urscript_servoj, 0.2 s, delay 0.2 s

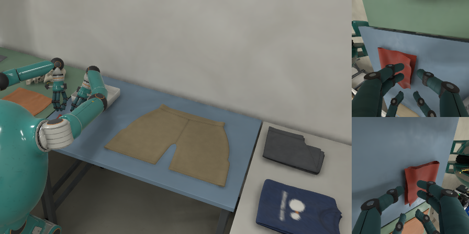R joints 99 24 -60 44 102 -107 -136, 522 -22 859, -51 17 -84, -86 -3 51, 27, tips 0 -22 145, 12 21 146, -12 21 146. L joints 88 37 -49 67 96 -103 -128, 521 73 858, -38 -27 -88, 92 1 -40, 25, tips 0 22 145, 12 -21 147, -12 -20 146. Torso joints 418. Base. Camera -862 -976 2093, 77 22 -60, 34 -94 9
servoj([1.7300, 0.4145, -1.0493, 0.7674, 1.7766, -1.8670, -2.3681]) # right
rq_move(201) # right
set_thumb([0.000, -0.022, 0.145]) # right
set_index([0.012, 0.021, 0.146]) # right
set_middle([-0.012, 0.021, 0.146]) # right
servoj([1.5387, 0.6436, -0.8540, 1.1703, 1.6778, -1.7951, -2.2371]) # left
rq_move(204) # left
set_thumb([0.000, 0.022, 0.145]) # left
set_index([0.012, -0.021, 0.147]) # left
set_middle([-0.012, -0.020, 0.146]) # left
set_torso([0.418])
set_base([0.000, 0.000, 0.0000])

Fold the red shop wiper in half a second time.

servoj([1.6887, 0.5593, -1.0749, 1.1317, 1.7029, -1.7172, -2.2236]) # right
set_thumb([0.000, -0.023, 0.145]) # right
set_index([0.012, 0.022, 0.146]) # right
set_middle([-0.012, 0.022, 0.146]) # right
servoj([1.5204, 0.6944, -0.8773, 1.3769, 1.5650, -1.7185, -2.1461]) # left
set_thumb([0.000, 0.022, 0.146]) # left
set_middle([-0.012, -0.020, 0.147]) # left
